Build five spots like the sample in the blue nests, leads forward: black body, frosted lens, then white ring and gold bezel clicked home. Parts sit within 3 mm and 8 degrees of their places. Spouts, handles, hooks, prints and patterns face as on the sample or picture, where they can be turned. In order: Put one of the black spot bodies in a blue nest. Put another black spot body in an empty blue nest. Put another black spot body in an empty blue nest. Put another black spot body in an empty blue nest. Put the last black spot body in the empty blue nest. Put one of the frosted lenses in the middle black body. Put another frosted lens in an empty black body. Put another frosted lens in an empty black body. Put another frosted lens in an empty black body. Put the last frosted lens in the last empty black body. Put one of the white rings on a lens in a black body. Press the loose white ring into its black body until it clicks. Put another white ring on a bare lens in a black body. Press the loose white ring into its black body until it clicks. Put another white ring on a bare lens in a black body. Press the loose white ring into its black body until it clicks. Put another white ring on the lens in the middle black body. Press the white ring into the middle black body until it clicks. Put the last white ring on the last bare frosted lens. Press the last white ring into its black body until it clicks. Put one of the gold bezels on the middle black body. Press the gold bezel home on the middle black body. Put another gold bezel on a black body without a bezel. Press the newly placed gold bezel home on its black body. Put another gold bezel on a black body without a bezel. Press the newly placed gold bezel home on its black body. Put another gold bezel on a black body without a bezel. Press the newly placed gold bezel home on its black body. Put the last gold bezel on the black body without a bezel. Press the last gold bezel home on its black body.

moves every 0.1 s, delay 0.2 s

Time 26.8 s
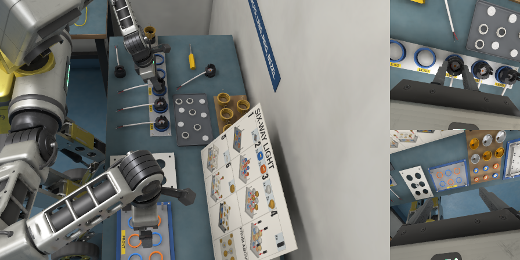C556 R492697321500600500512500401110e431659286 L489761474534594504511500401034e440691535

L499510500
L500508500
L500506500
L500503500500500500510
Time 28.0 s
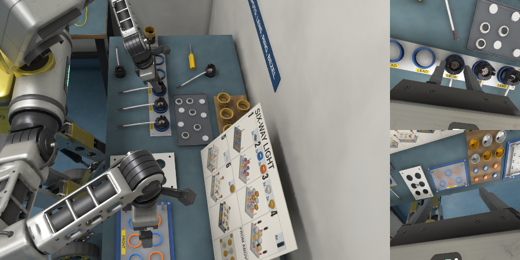C556 R492697321500600500512500401110e431659286 L489761474534594504511500401044e440691535

L494482532500521500500
L485487535500527500500
L478493530500531500500
L473497526500533500500
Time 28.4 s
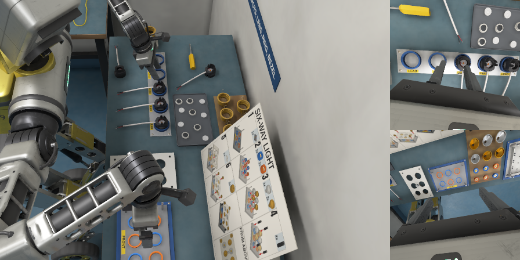C556 R492697321500600500512500401110e431659286 L485753485534594494484500401044e419687540

L467500523500535500500
L462502519501537500500
L457505513501540500500e453501488
L451508506501543500500e458501487
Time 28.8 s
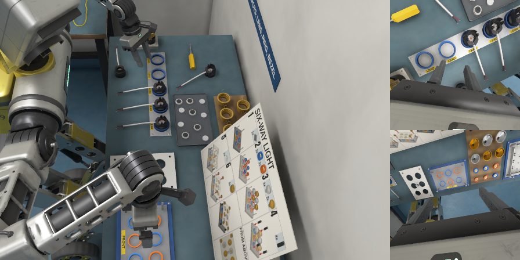C556 R492697321500600500512500401110e431659286 L471752495527594478437500422044e393687538

L455511499500539500500e472499489
L465513494500531501500e487498494
L480510494501520500500
hold
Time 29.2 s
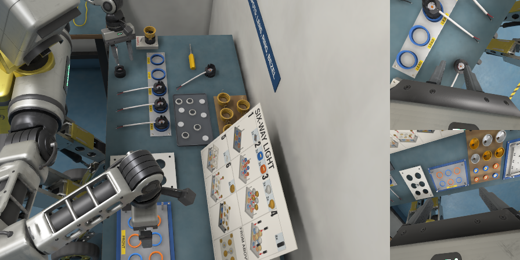C556 R492697321500600500512500401110e431659286 L452757494511594467405500468044e380687533

L499501500
hold
L500500500
hold
L500503500
L499510500500501500500
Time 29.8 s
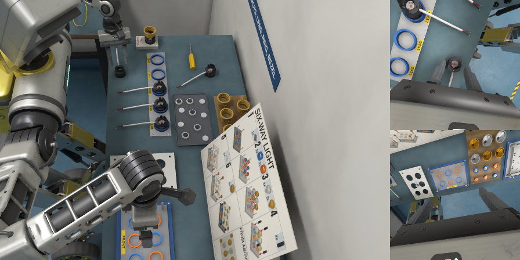C556 R492697321500600500512500401110e431659286 L450758494509594467403500475044e379686533

L499516499
L500517499
L500514500
L500509501
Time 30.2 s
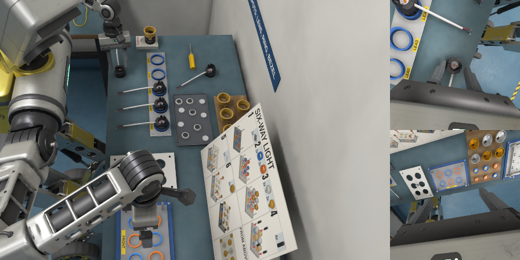C556 R492697321500600500512500401110e431659286 L450764493509594467403500475044e382686534

L500504500
hold
hold
L500500500500500500482
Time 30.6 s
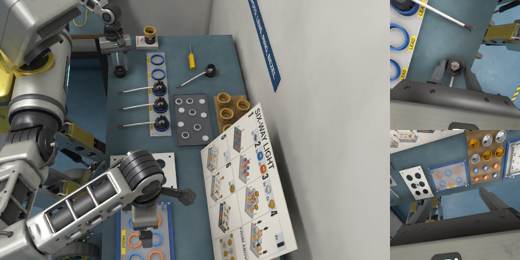C556 R492697321500600500512500401110e431659286 L450766493509594467403500475044e383686535

hold
hold
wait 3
L500495500
L502488500500498501500
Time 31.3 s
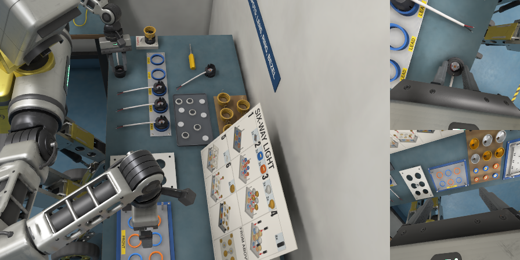C556 R492697321500600500512500401110e431659286 L450766493509594467403501475034e383686535

L511483500500489500500
L523481500500479500500
L533484499500468500500e512506504
L538489499500459500500e520506507
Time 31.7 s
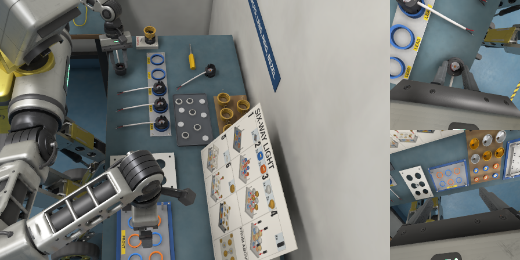C556 R492697321500600500512500401110e431659286 L453761494512594468407500464034e383686535

L539494499500456499500e528503508
L538497499500457499500
L538500499499458500500
L537503500499458500500
